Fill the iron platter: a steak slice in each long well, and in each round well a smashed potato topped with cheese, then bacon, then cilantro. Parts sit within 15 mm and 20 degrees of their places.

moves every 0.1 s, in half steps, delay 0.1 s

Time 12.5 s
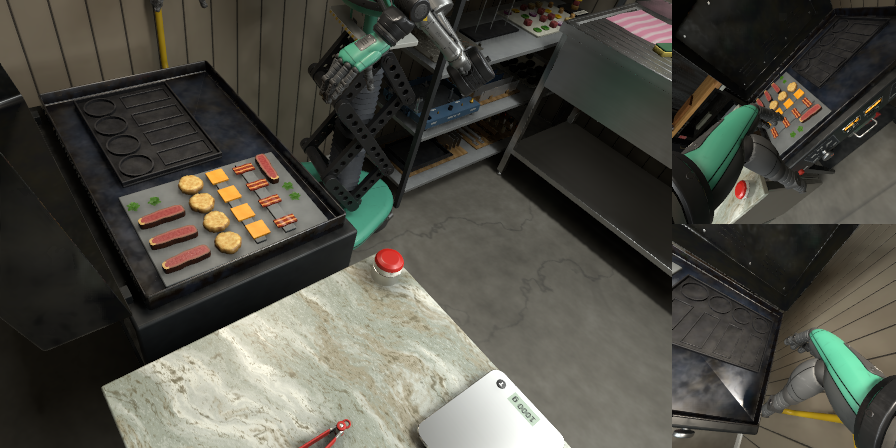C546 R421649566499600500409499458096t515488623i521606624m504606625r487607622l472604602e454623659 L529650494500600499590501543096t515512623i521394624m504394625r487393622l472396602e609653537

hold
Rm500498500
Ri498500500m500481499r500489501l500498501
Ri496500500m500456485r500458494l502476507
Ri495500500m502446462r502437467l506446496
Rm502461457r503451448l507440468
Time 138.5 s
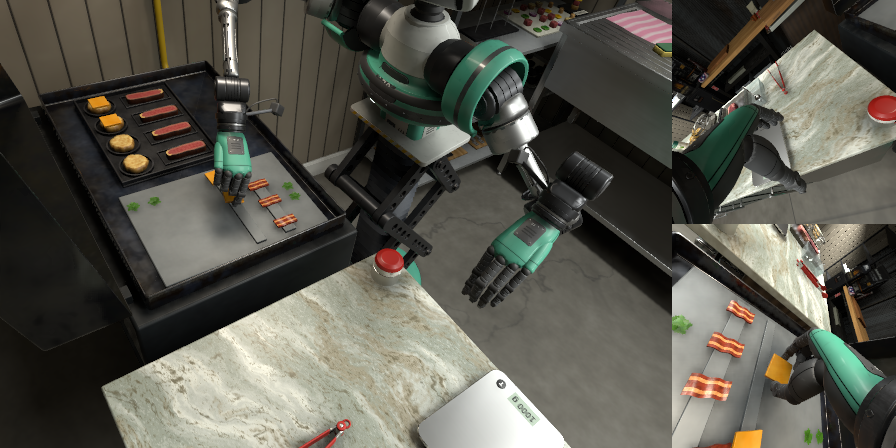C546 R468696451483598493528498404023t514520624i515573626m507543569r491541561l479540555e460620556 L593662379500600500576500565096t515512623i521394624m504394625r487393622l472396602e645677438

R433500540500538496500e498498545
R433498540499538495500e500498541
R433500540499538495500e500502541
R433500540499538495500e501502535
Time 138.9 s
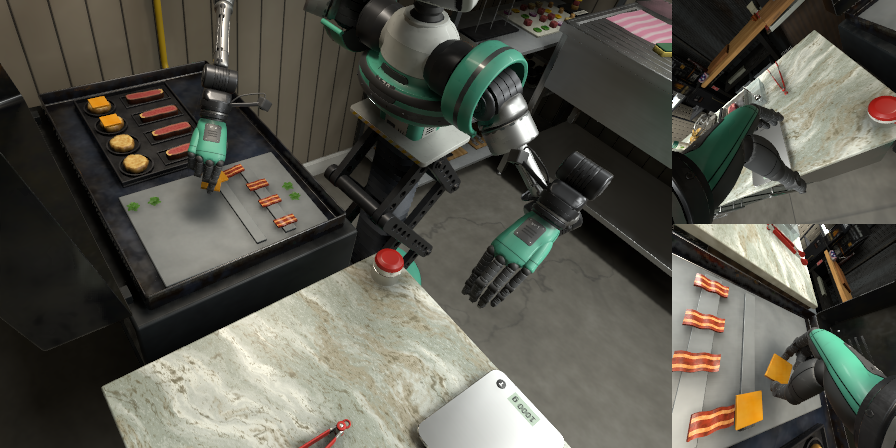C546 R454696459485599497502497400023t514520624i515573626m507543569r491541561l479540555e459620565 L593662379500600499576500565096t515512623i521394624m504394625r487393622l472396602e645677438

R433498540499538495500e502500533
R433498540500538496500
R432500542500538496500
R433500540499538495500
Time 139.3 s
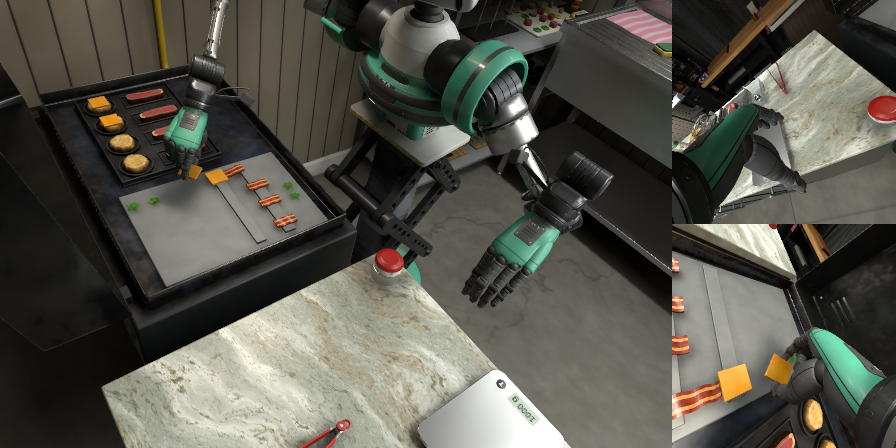C546 R441696467488599499475496403023t514520624i515573626m507543569r491541561l479540555e460620571 L593662379500600499576500565096t515512623i521394624m504394625r487393622l472396602e645677438

R433500540499538495500
R433498540500538493500e503500515
R434500543500538493500
R432498542499538495500
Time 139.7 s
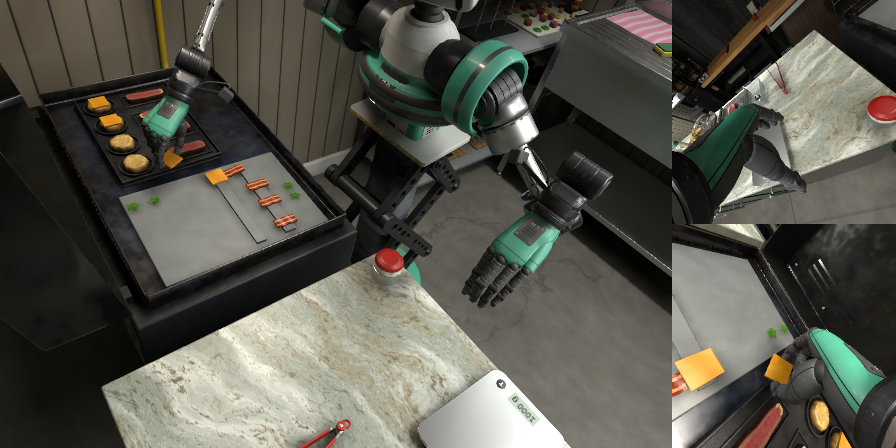C546 R428696476493600501450497413023t514520624i515573626m507543569r491541561l479540555e460621575 L593662379500600499576500565096t515512623i521394624m504394625r487393622l472396602e645677438

R433500540500538496500
R433498540500538496500
R433498540499536495500e501502503
R429500544499532495500e501500503
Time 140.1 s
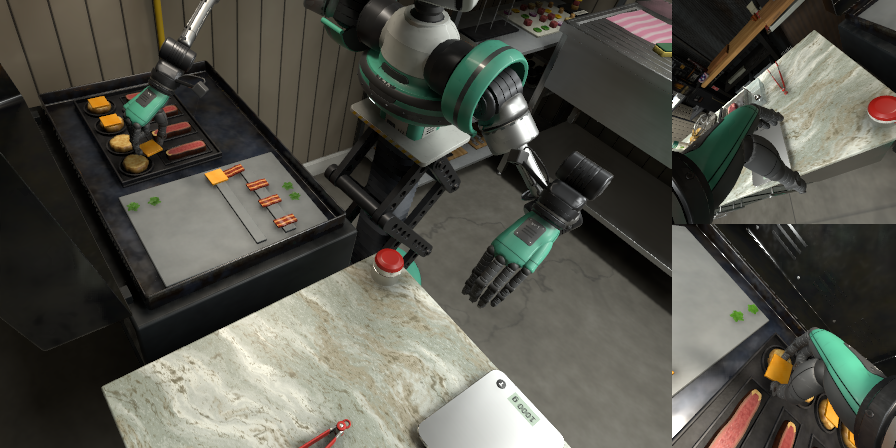C546 R414696484497600502429499429023t514520624i515573626m507543569r491541561l479540555e460622577 L593662379500600499576500565096t515512623i521394624m504394625r487393622l472396602e645677438

R428500546499526497500e500502500
R432506542500516500500e499504502
R442510536
R465506521500502500500
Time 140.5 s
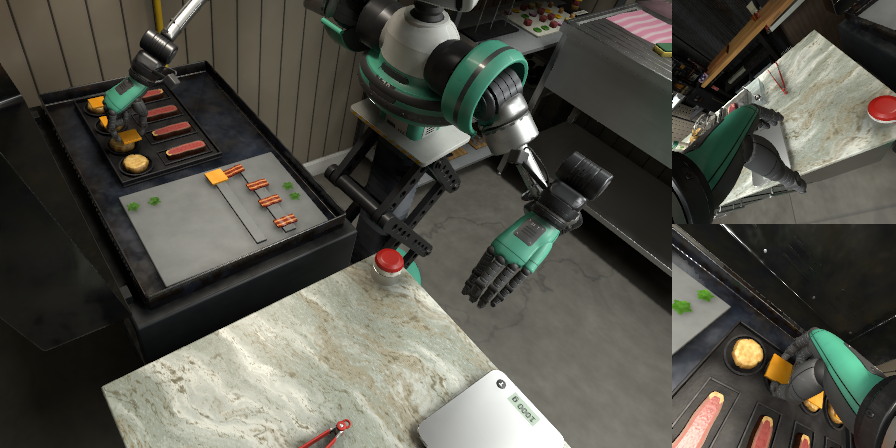C546 R401697493500600501419500441023t514520624i515573626m507543569r491541561l479540555e460623577 L593662379500600499576500565096t515512623i521394624m504394625r487393622l472396602e645677438

hold
R500500500
hold
hold
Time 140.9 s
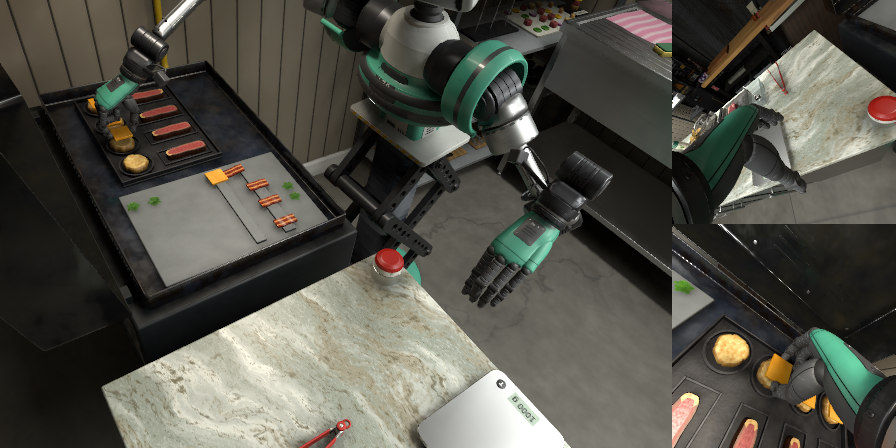C546 R398697495500600501419500442023t514520624i515573626m507543569r491541561l479540555e460624577 L593662379500600499576500565096t515512623i521394624m504394625r487393622l472396602e645677438

hold
hold
R500512500e501510503
R500524500t501503500i501496499e499520502
R500522500t500501500i500499500e499520502
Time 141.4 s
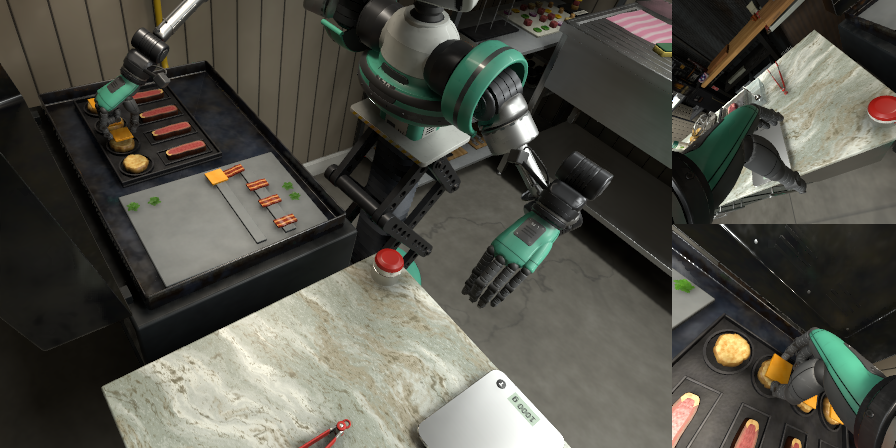C546 R398700495500600501419500441024t515520624i515573626m507543569r491541561l479540555e460626577 L593662379500600499576500565096t515512623i521394624m504394625r487393622l472396602e645677438

R498510499t500499500i500501500
Rt500499500i500502500
Rt500498500i500502500
Rt500498500i500502500
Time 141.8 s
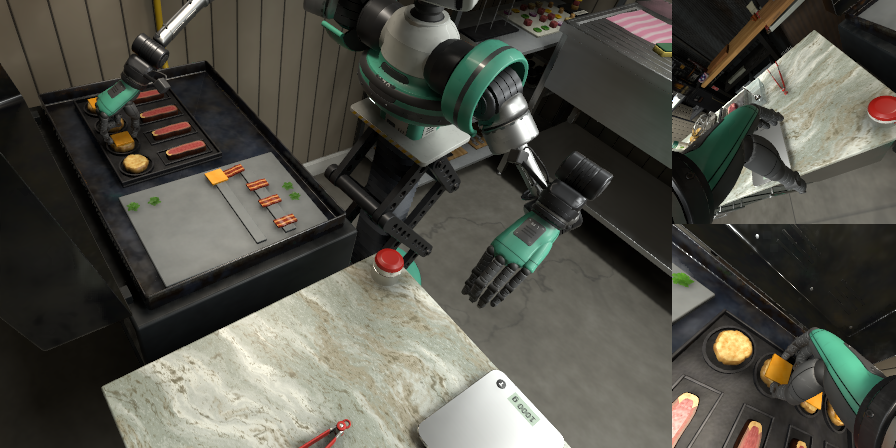C546 R397701495500600501419500442026t515518624i515575626m507543569r491541561l479540555e460627577 L593662379500600499576500565096t515512623i521394624m504394625r487393622l472396602e645677438

Rt500495500i500506500m500500501r500500501l500500501
Rt500496500m500500503r500500502l500500502
Rm500500504r500499503l500499502
R502496501m500500504r500499503l500499502
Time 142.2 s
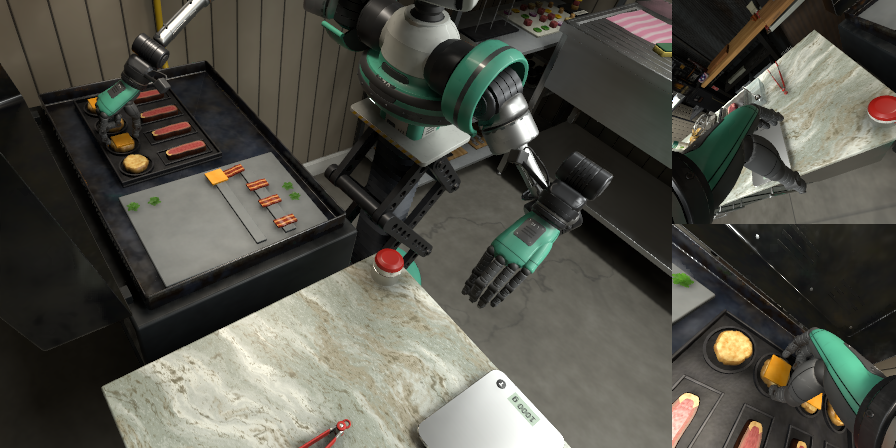C546 R397701494500600501419500441033t514514624i515581626m507543571r491541563l479539557e460627577 L593662379500600499576500565096t515512623i521394624m504394625r487393622l472396602e645677438

R511480497l500500502
R524462491r499500502
R554462478
R586476466500498500500r500500501
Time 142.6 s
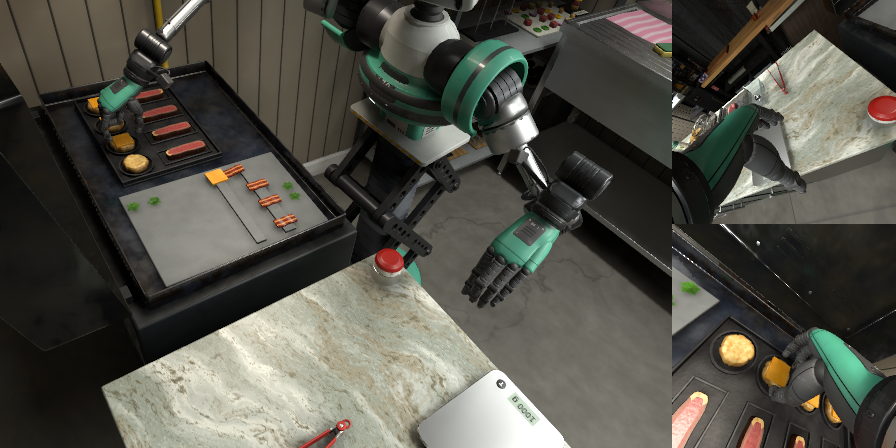C546 R402696492499600501419500442034t514513624i515581626m507543574r490540566l478539559e460625579 L593662379500600499576500565096t515512623i521394624m504394625r487393622l472396602e645677438

R606492459e501486505
R607496458500498500500e501486494
R608500456e497490485
R608500456500498500500e497492477
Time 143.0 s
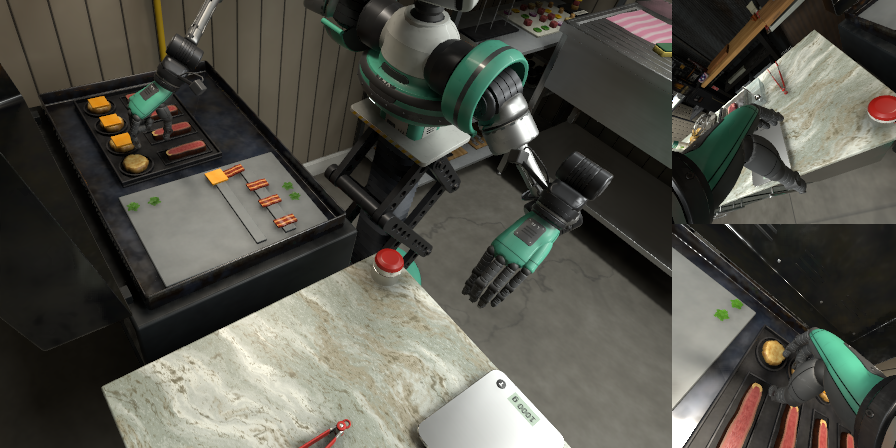C546 R424694484499600501419499441034t514513624i515581626m507543574r490540566l478539559e461623579 L593662379500600499576500565096t515512623i521394624m504394625r487393622l472396602e645677438

R610502457e495492469
R609500459e495492460
R610500457501498498500e495490453
R607504458e495492444
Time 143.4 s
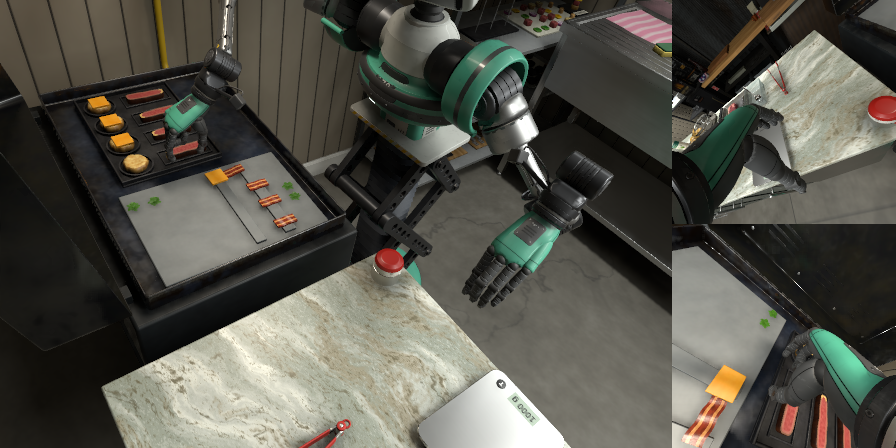C546 R445695475499600500420499440034t514513624i515581626m507543574r490540566l478539559e460621572 L593662379500600499576500565096t515512623i521394624m504394625r487393622l472396602e645677438

R590512464e497496445
R566522473500498500500
R536520486
hold
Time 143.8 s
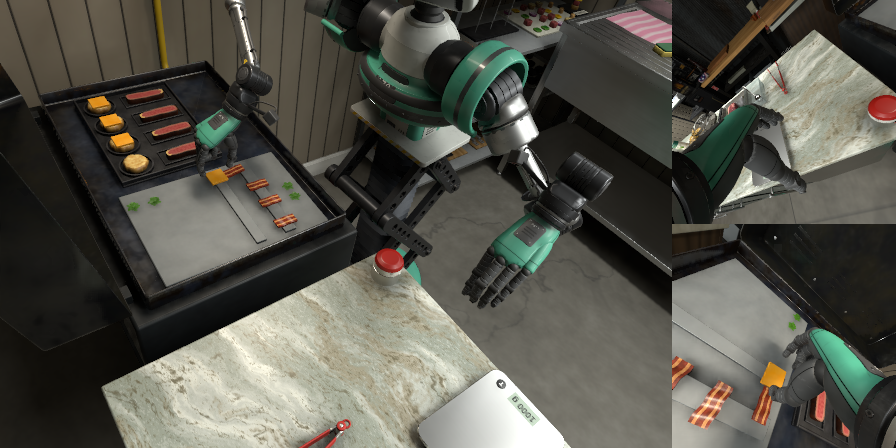C546 R460698469498600501421499439034t514513624i515581626m507543574r490540566l478539559e459621563 L593662379500600499576500565096t515512623i521394624m504394625r487393622l472396602e645677438

hold
R499500502
hold
hold
hold
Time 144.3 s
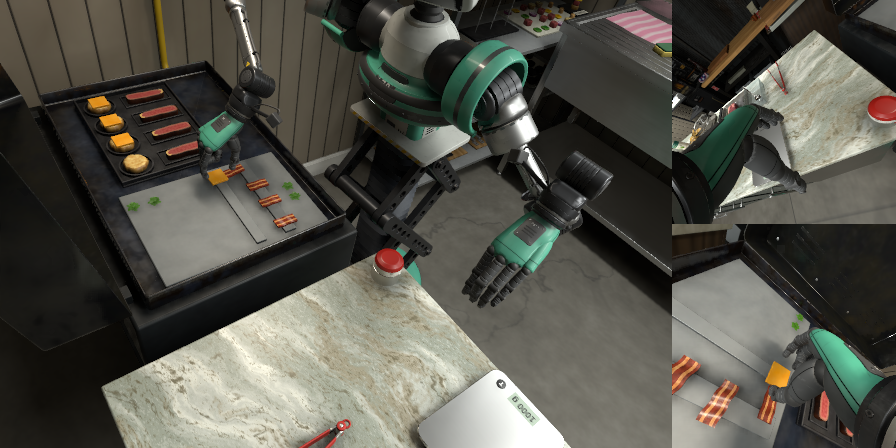C546 R460698469499600501421499439034t514513624i515581626m507543574r490540566l478539559e459621563 L593662379500600499576500565096t515512623i521394624m504394625r487393622l472396602e645677438

R500510500
R500520500
R498526499
R498522499498502499500
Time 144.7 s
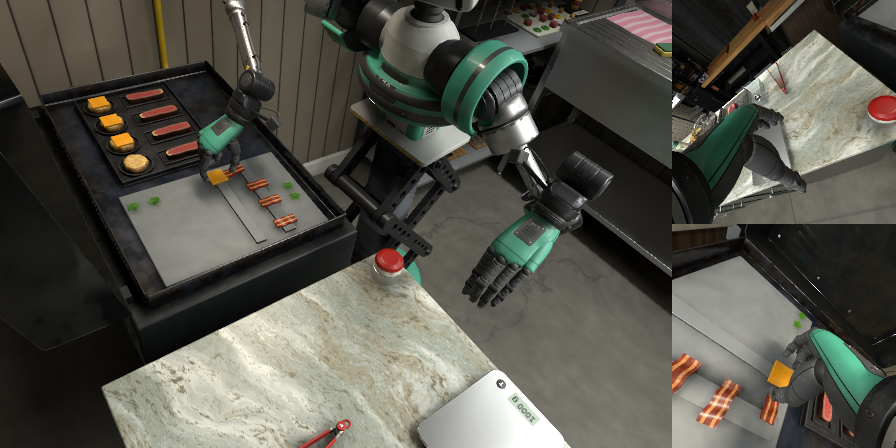C546 R460701469499600501421499439034t514513624i515581626m507543574r490540566l478539559e459623562 L593662379500600499576500565096t515512623i521394624m504394625r487393622l472396602e645677438

R500520500
R500514500
R500510500t501499500
hold
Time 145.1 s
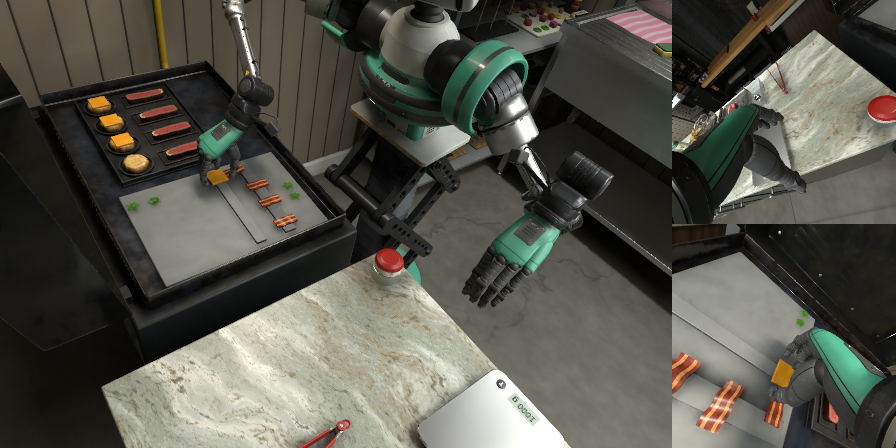C546 R460703469499600500420499440034t514513624i515581626m507543574r490540566l478539559e459624561 L593662379500600499576501565096t515512623i521394624m504394625r487393622l472396602e645677438

hold
R499508502
hold
R499504502t502500501
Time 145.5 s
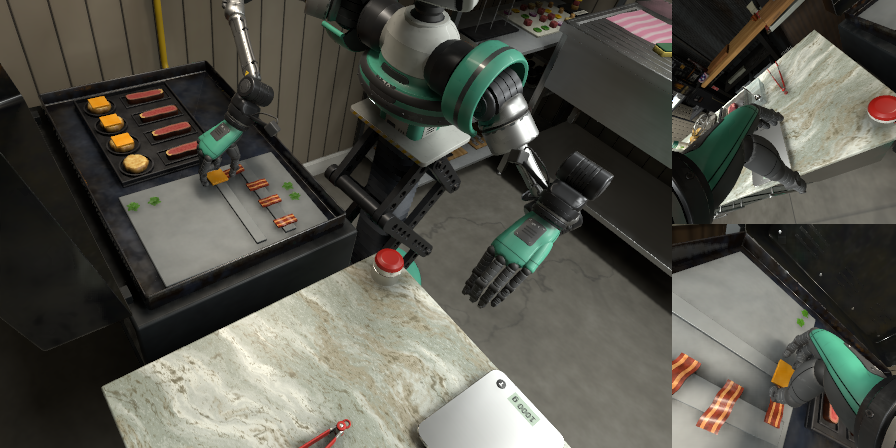C546 R460703469500600500420500440034t514513624i515581626m507543574r490540566l478539559e459624561 L593662379500600499576500565096t515512623i521394624m504394625r487393622l472396602e645677438

R501498503
R503496499t502499501
R505496496t502499500
R503500495
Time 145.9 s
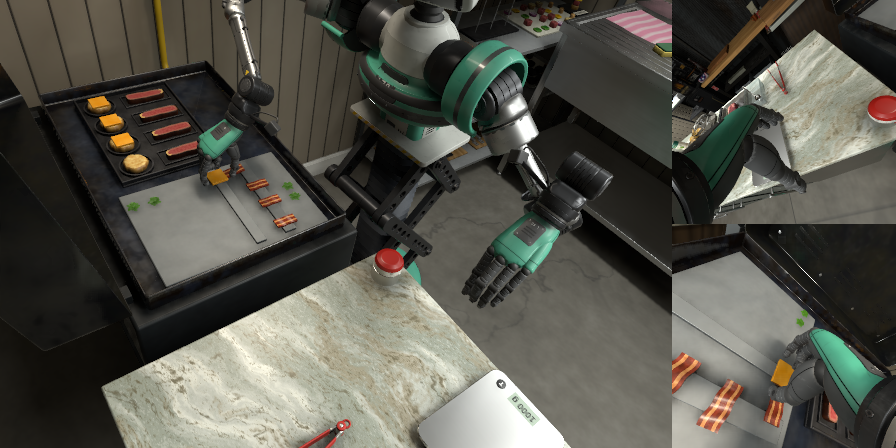C546 R460703469500600500420500440035t516512625i515581626m507543574r490540566l478539559e459624561 L593662379500600499576500565096t515512623i521394624m504394625r487393622l472396602e645677438

R502504497t499500500
R501506498t499500500
R500508500
hold
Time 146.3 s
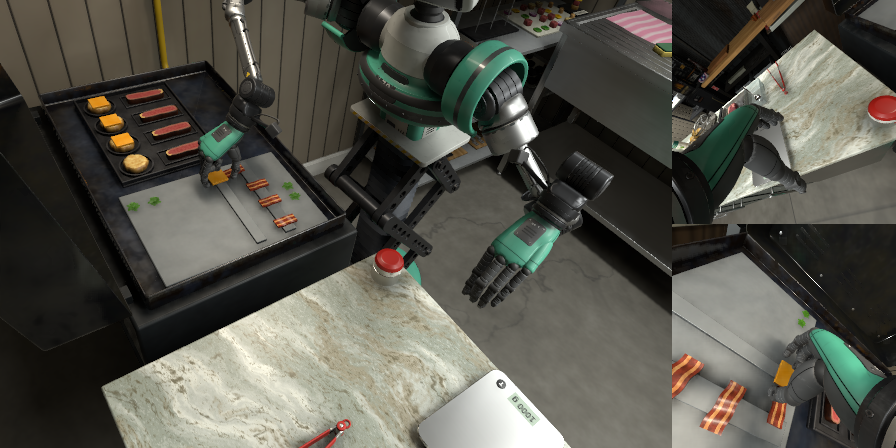C546 R460704468499600500420499440035t515512625i515581626m507543574r490540566l478539559e459625560 L593662379500600499576500565096t515512623i521394624m504394625r487393622l472396602e645677438

hold
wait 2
R498500503
R496500507e500490507
R494500510e501490505
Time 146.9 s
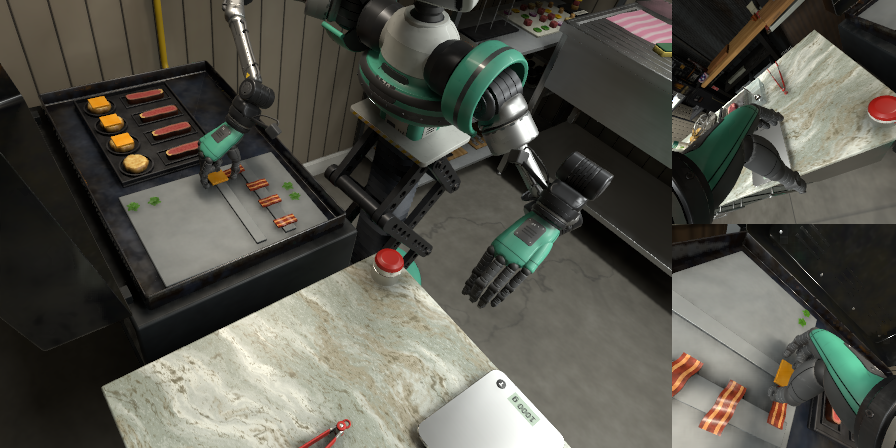C546 R460705469499600500420499440035t515512625i515581626m507543574r490540566l478539559e459625561 L593662379500600500576500565096t515512623i521394624m504394625r487393622l472396602e645677438

R492498509e500498507
hold
hold
hold
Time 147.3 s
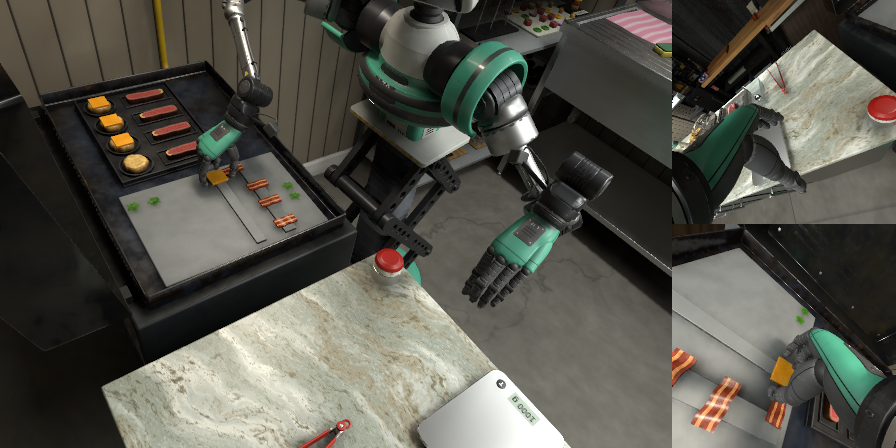C546 R459704470499600500420499440035t515512625i515581626m507543574r490540566l478539559e459624562 L593662379500600499576500565096t515512623i521394624m504394625r487393622l472396602e645677437

hold
hold
Rt499505500i500495500
hold
Ri501495500
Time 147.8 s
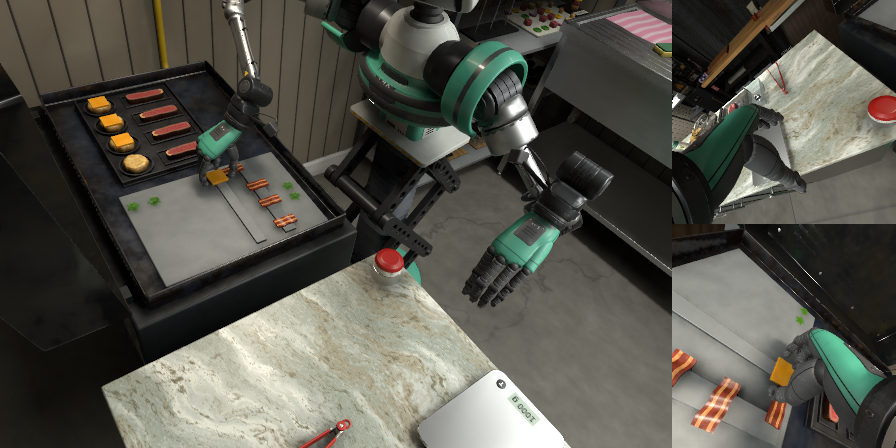C546 R459704470499600500420499440030t515516625i515577626m507543574r490540566l478539559e459624562 L593662379500600499576500565096t515512623i521394624m504394625r487393622l472396602e645677437

Rt500504500i500494500
Rt500504500i500494500
Rt500504500i500494500
Rt500503499i500497499
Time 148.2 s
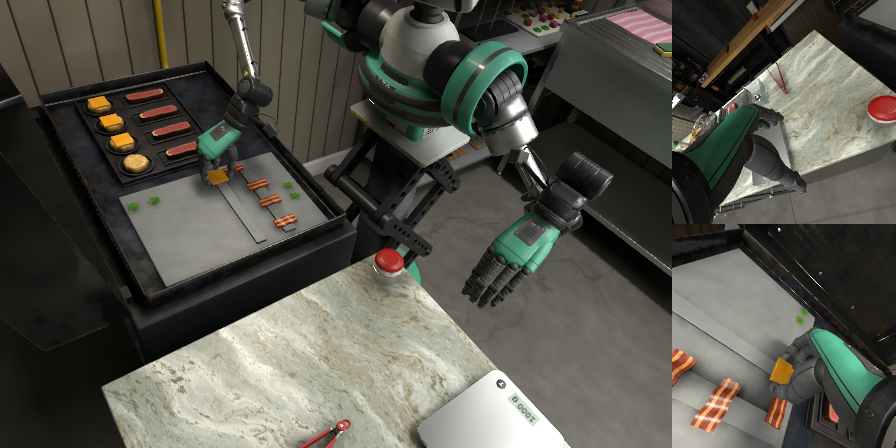C546 R459704470499600500420499440025t515518625i515573626m507543574r490540566l478539559e459624562 L593662379500600499576500565096t515512623i521394624m504394625r487393622l472396602e645677437

Rt501505499i501495499m500500498r500500498l501500499
Rt501507499i501494499m500500497r500500497l501500497
Rm500500497r500500497
Rt500506499m500500497r500500497
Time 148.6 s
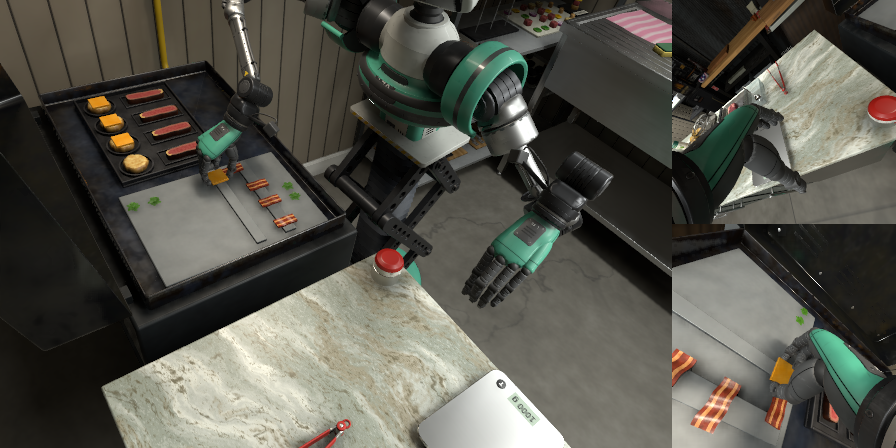C546 R459704470499600500420499440024t515519625i515572626m507543571r490540563l479539556e459624562 L593662379500600499576500565096t515512623i521394624m504394625r487393622l472396602e645677437

hold
Rr500501498l500501499
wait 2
R501486503
R499470502
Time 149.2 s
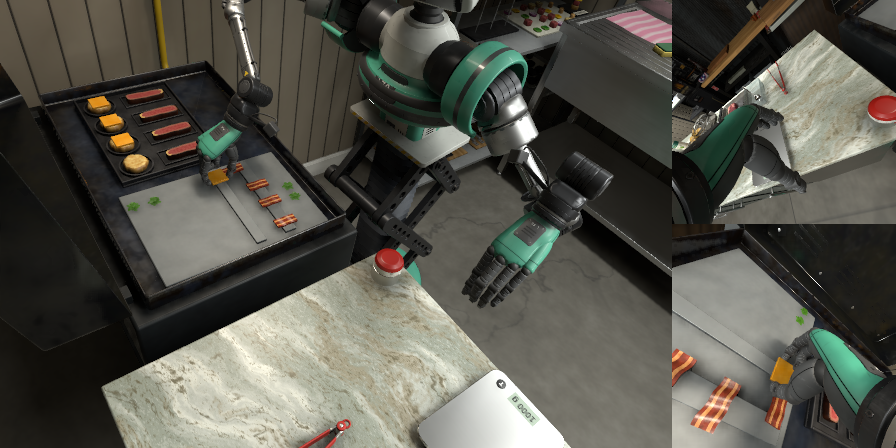C546 R459704470499600500420499440024t515519624i515572626m507543569r490541561l479540555e459624562 L593662379500600499576500565096t515512623i521394624m504394625r487393622l472396602e645677437

R500460500
R502464501
R502476501
R500490500
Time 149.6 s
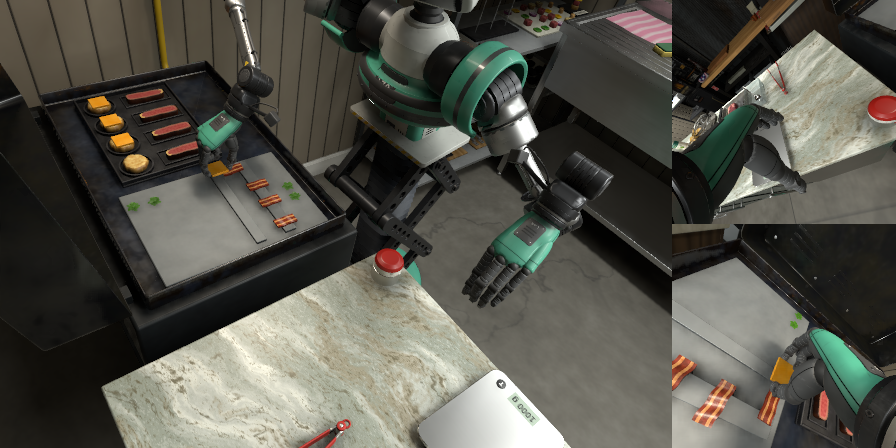C546 R459697470499600500420499440024t515519624i515572626m507543569r490541561l479540555e459622564 L593662379500600499576500565096t515512623i521394624m504394625r487393622l472396602e645677437

hold
hold
R474496501
R446492506e501494514
R414494509
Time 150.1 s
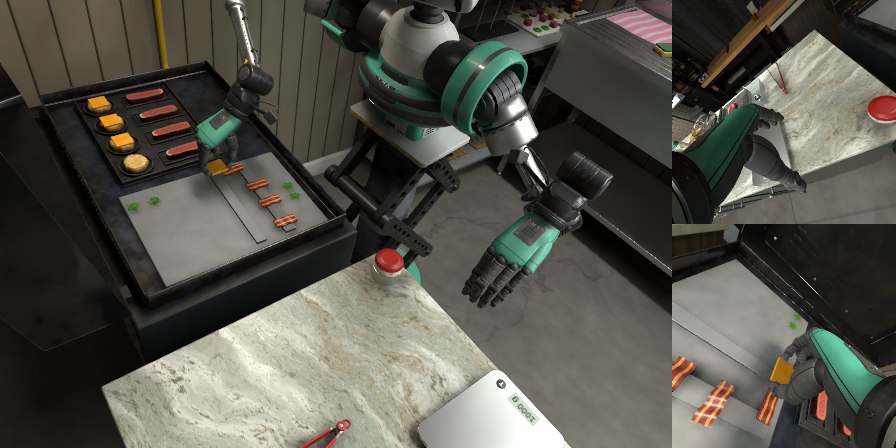C546 R456696470499600500420499440024t515519624i515572626m507543569r490541561l479540555e459622566 L593662379500600499576500565096t515512623i521394624m504394625r487393622l472396602e645677437

R397496510500502500500
R386500513
R385498512500502500500
R386500511500502500500e499504495
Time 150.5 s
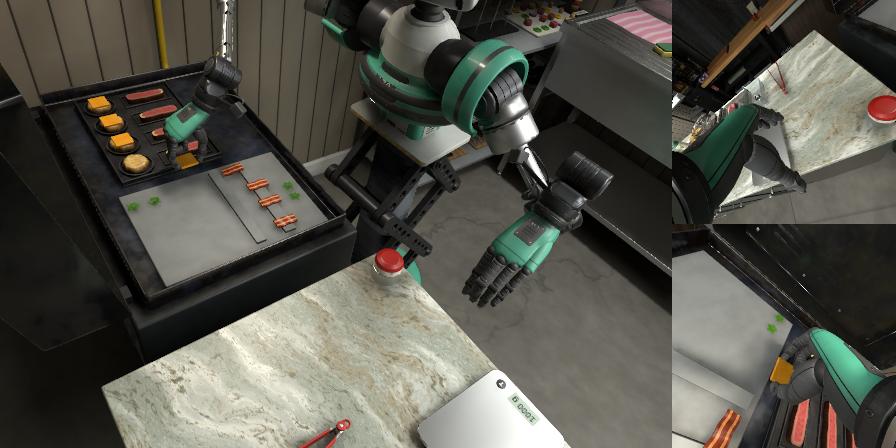C546 R436696473500600501420500441024t515519624i515572626m507543569r490541561l479540555e459623569 L593662379500600499576500565096t515512623i521394624m504394625r487393622l472396602e645677438

R388500510
R404504510499502502500
R426512508
R460510505
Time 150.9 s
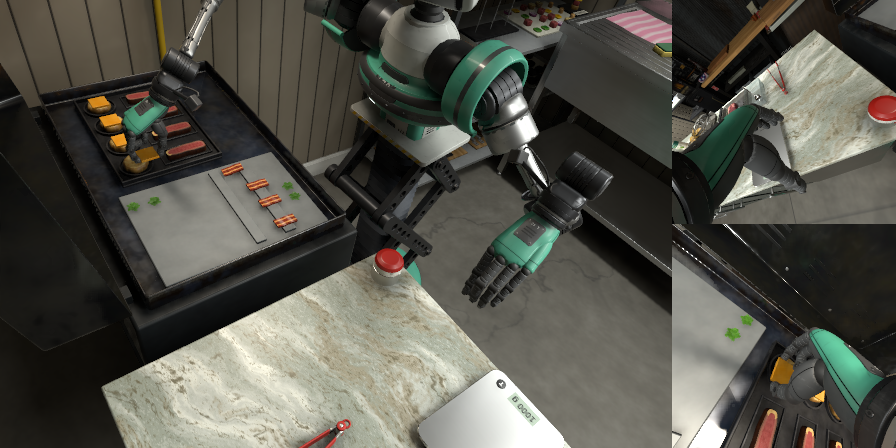C546 R415697475500600501419501442024t515519624i515572626m507543569r490541561l479540555e459624567 L593662379500600499576500565096t515512623i521394624m504394625r487393622l472396602e645677438

R486504501
hold
hold
hold
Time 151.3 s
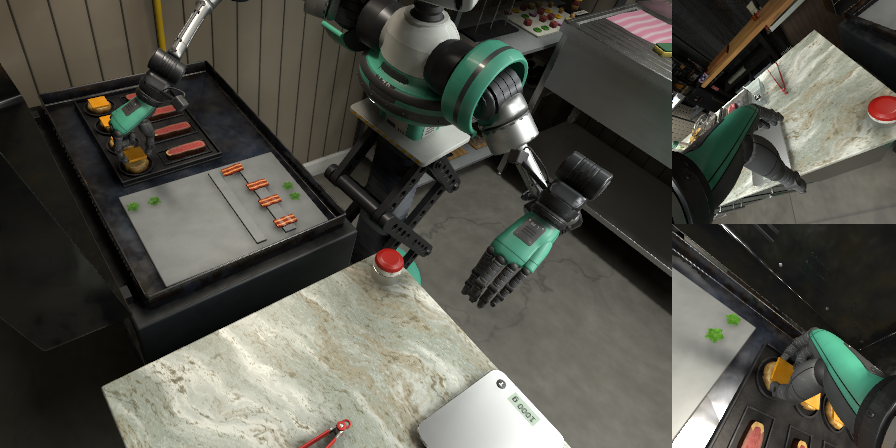C546 R411698475500600501419500442024t515519624i515572626m507543569r490541561l479540555e459625566 L593662379500600499576500565096t515512623i521394624m504394625r487393622l472396602e645677438

hold
hold
R500512500
R498522499t501504499i500495499m500500499
R500522500t500501500i500498500m500500499
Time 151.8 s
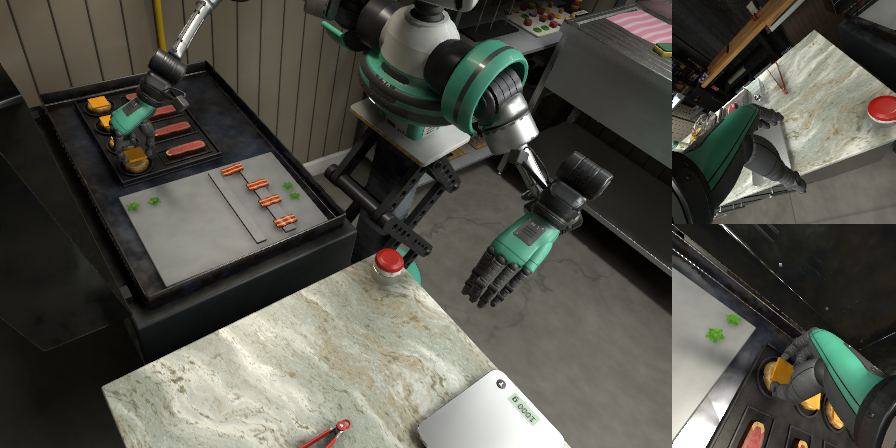C546 R411700475500600501419500442024t515519624i515572626m507543569r490541561l479540555e459626566 L593662379500600499576500565096t515512623i521394624m504394625r487393622l472396602e645677438

Rt500499500i500501500m500500501
R500502500t500499500m500500501
R500500500t500498500i500502500
Rt500498500i500503500
